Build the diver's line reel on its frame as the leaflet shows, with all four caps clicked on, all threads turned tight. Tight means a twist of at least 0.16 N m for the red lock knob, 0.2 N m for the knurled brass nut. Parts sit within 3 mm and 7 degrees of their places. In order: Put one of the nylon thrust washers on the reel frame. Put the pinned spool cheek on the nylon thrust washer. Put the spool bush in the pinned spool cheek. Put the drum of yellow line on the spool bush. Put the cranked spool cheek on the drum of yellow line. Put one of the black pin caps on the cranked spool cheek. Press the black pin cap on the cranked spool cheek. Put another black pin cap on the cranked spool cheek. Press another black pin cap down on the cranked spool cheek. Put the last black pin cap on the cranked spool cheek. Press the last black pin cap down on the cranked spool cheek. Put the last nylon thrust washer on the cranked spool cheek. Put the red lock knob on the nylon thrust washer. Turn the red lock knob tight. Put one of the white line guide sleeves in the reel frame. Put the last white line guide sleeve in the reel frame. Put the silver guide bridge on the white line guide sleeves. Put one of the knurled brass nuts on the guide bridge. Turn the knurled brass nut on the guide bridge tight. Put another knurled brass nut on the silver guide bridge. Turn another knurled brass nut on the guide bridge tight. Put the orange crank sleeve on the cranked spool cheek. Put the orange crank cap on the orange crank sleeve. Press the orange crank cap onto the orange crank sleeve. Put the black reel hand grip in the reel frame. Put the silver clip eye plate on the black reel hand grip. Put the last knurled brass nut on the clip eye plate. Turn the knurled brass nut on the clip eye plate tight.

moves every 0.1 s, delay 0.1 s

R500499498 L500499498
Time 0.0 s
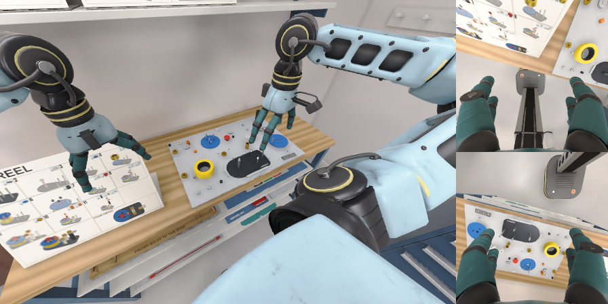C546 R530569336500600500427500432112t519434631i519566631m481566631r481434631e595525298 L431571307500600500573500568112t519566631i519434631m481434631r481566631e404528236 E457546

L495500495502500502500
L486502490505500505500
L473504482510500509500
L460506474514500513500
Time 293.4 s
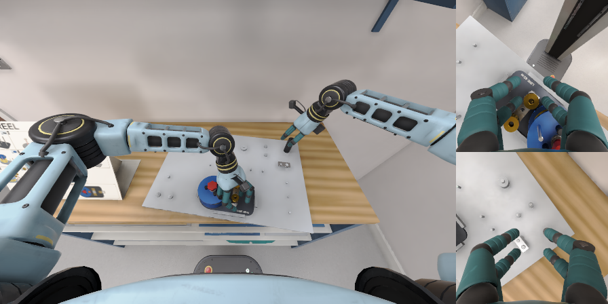C551 R560609355479596520571500570037t519473631i519527631m481527631r481473631e610548277 L506622296523590463415501448033t519525631i519475631m481476631r481524631e419557301 E500552

L500481500501481501500t500494500i500505500m500505500r500495500
L501486501501462502500e481482495
L501494502501447502500t500494500i500505500m500505500r500495500
L501498502501438502500t500494500i500505500m500505500r500495500
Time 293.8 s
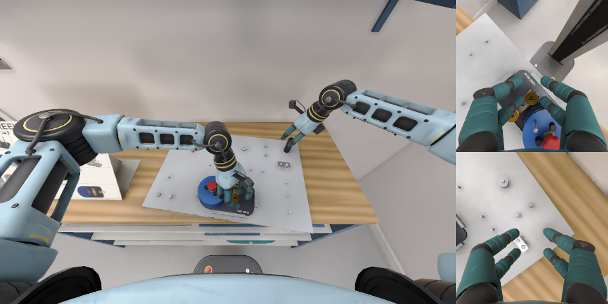C551 R560609355479596520571501570037t519473631i519527631m481527631r481473631e610548277 L506616297531591472434500425023t519519631i519480631m481480631r481520631e414550299 E500552

L500499503501435501500t500494499i500505500m500505500
L500499503501434501500t500494499i500505500m500505500r500496500
L500500503500434502500t500494500i500505500m500505500r500496500
L500500503500434502500i500505500m500505500r500496500
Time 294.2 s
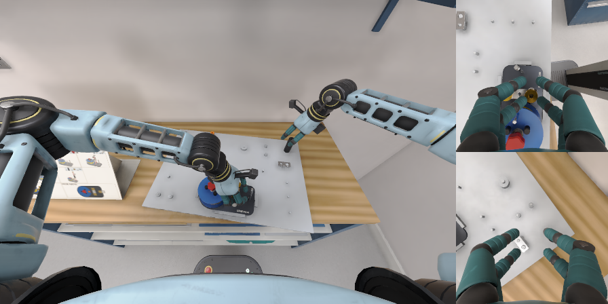C551 R560608355479596520571500570037t519473631i519527631m481527631r481473631e610548278 L507616299540592499496500400012t519513631i519485631m481485631r481516631e411545298 E500552

L498500504499433502500t500496500i500505500m500505500r500496500
L497500504499433501500t500495500i500505500m500505500r500496500
L496500503499433501500i500505500m500505500r500496500
L495501502499433502500i500505500m500505500r500496500
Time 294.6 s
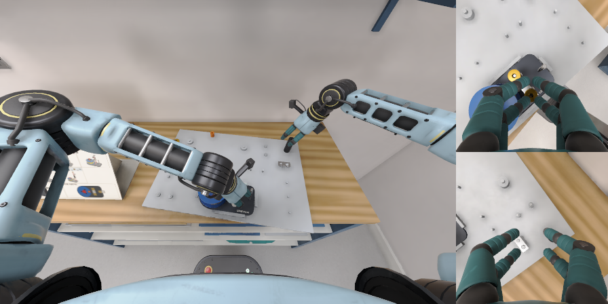C551 R560608355479596520571500570037t519473631i519527631m481527631r481473631e610548278 L506616301524593528577499436000t519506631i519491631m481491631r481511631e422546302 E500552

L495501501499433502500i500505500m500504500r500495500
L494501500498433501500
L494500499498433500500t500497499i500504498m500503499r500497499
L493501498498434500500t500495498i500507497m500506498r500495498
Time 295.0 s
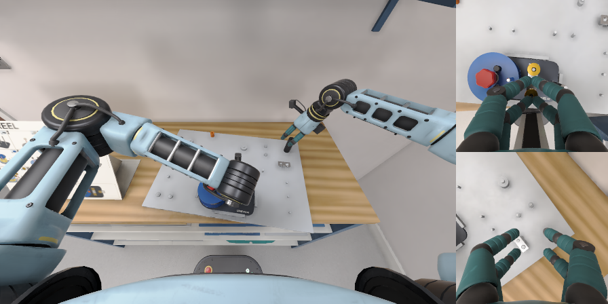C551 R560608355479596521571500570037t519473631i519527631m481527631r481473631e610548278 L504617302500594534600499503000t519506632i519492632m481494632r481508631e432549304 E500552

L493501496498434500500i500506497e522512500
L494501495498434499500e517500500
L495500494499434499500r500496498e512496500
L496500494499434499500e507493500
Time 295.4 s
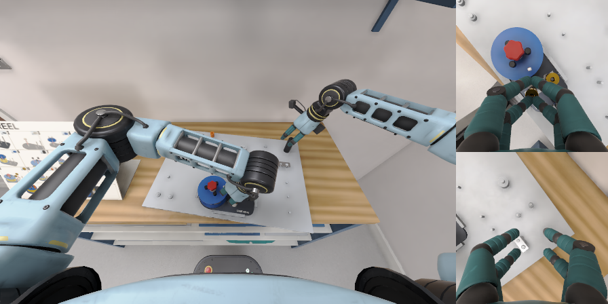C551 R560609355479596520571500570037t519473631i519527631m481527631r481473631e610548278 L501617301475595518558500581000t519505632i519493632m481495631r481507631e441553304 E500552

L497500494499434498500e501498500
L498501494500434498500t500497498e493504500
L499501494501436498500e490510500
L500500494501440498500m500505497
